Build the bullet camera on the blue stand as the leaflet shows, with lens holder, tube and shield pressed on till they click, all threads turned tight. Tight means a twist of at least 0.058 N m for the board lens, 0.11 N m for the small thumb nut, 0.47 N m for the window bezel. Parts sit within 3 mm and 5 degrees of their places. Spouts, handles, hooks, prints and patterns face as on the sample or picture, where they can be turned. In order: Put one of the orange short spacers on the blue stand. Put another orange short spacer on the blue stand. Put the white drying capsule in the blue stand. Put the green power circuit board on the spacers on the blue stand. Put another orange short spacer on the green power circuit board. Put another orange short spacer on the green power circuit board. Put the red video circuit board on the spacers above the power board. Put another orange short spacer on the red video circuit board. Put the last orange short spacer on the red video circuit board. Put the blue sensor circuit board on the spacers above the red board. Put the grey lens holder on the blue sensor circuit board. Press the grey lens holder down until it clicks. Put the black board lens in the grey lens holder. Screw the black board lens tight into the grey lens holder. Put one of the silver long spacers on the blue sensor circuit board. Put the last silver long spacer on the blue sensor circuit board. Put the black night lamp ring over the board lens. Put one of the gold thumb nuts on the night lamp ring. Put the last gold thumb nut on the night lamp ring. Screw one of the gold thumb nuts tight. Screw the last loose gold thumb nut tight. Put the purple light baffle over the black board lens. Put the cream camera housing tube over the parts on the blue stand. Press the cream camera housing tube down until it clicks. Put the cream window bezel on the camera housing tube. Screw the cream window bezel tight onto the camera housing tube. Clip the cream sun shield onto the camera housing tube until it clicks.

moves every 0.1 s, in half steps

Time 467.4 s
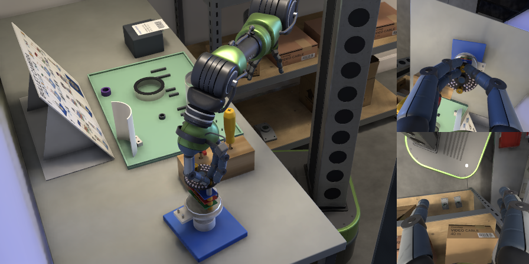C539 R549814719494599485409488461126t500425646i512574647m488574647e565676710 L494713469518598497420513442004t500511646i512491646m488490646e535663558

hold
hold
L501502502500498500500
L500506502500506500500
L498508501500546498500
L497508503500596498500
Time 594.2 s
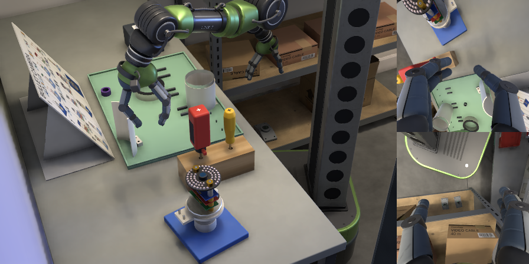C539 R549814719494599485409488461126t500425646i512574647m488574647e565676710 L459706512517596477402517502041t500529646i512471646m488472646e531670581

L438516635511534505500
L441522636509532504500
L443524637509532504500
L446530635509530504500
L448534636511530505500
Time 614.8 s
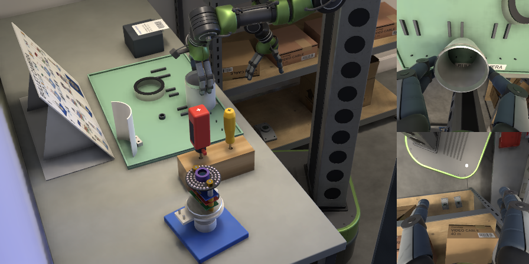C539 R549814719494599485409488461126t500425646i512574647m488574647e565676710 L488740599501600499469501595081t500547645i512449647m488450646e575675608

L499462496500498500500
L492440480500494500500
L483424459500492500500
L471416432500486500500
L457414410500482500500
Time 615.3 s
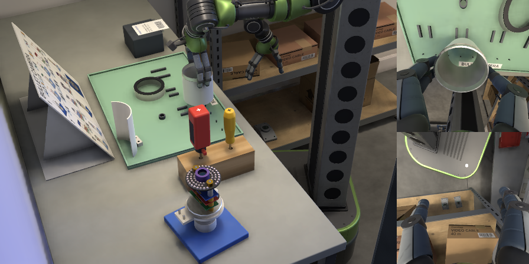C539 R549814719494599485409488461126t500425646i512574647m488574647e565676710 L485729594500600499465501594081t500547645i512449647m488450646e572675608

L451418394500478500500
L444422386500476500500
L443426382500472500500
L443426382498470500500
L445426382498466500500
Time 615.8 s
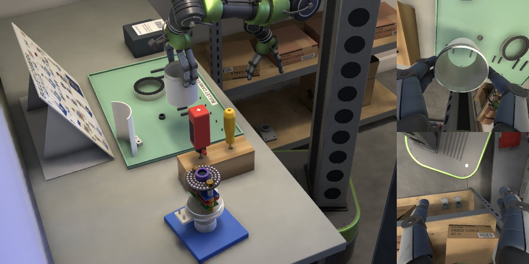C539 R549814719494599485409488461126t500425646i512574647m488574647e565676710 L474713572501600500449501586081t500547645i512449647m488450646e554677601

L449426383498466500500
L452428382500462500500
L456428379500460500500
L461428376500458500500
L468428373498458501500
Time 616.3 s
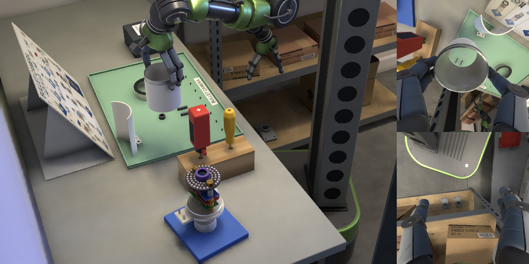C539 R549814719494599485409488461126t500425646i512574647m488574647e565676710 L464699547501600500428501570081t500547645i512449647m488450646e538673587

L477430371498456501500
L485434369498454501500
L498440366498452500500
L513446365498452500500
L529454365498454500500
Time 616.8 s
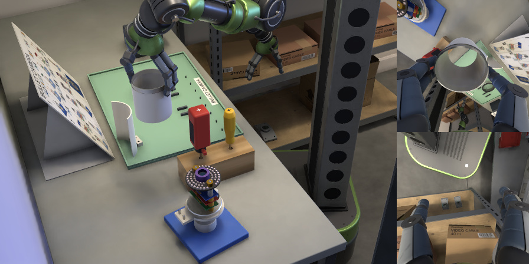C539 R549814719494599485409488461126t500425646i512574647m488574647e565676710 L461687520501600500410501543081t500547645i512449647m488450646e528667571

L544464364498456500500
L560476368498460500500
L573486373498464501500
L583500382498468501500
L592510388498470500500
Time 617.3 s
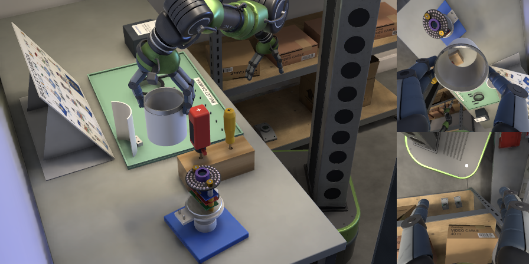C539 R549814719494599485409488461126t500425646i512574647m488574647e565676710 L472683493501600500401501517081t500547645i512449647m488450646e530661558

L595526399500476500500
L593534411500480500500
L575540433498486500500
L555538457498490500500
L532526479
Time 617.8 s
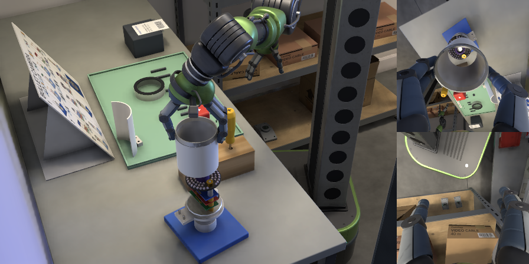C539 R549814719494599485409488461126t500425646i512574647m488574647e565676710 L488691476501600501400501503081t500547645i512449647m488450646e536659552

hold
hold
hold
hold
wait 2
L503494505
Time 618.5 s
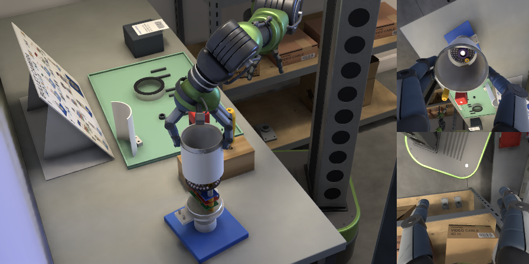C539 R549814719494599485409488461126t500425646i512574647m488574647e565676710 L490693475501600500400501502081t500547645i512449647m488450646e537660552

hold
hold
L503496503
hold
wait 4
L501506504
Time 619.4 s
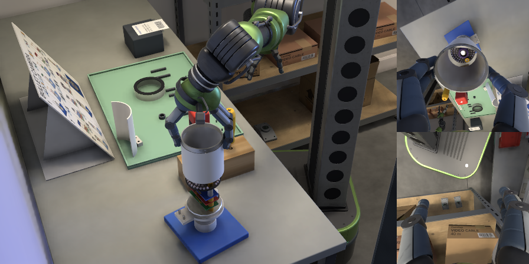C539 R549814719494599485409488461126t500425646i512574647m488574647e565676710 L490693475501600500400501502081t500547645i512449647m488450646e537660552

L501516504
L499522504
L499522504
L501520504
L501518502
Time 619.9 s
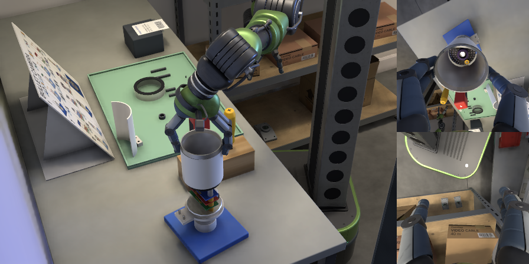C539 R549814719494599485409488461126t500425646i512574647m488574647e565676710 L490698475501600500400501502081t500547645i512449647m488450646e537660553

L501516502
L501514502
hold
hold
hold
hold
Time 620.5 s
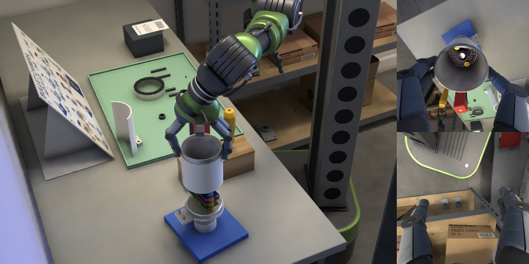C539 R549814719494599485409488461126t500425646i512574647m488574647e565676710 L490700475501600500400501502081t500547645i512449647m488450646e537661554

L503514503
L503532503
L503550503
L503558503
L501562502
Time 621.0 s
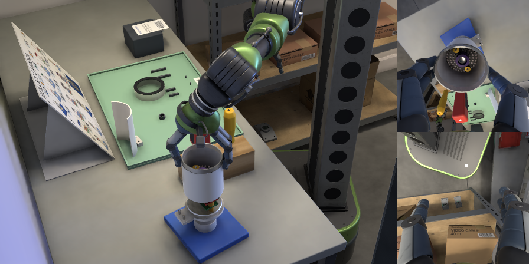C539 R549814719494599485409488461126t500425646i512574647m488574647e565676710 L490709475501600500400501502081t500547645i512449647m488450646e538661555

L501560502
L503550503
L503538503498500500500
L503528503
L501520502
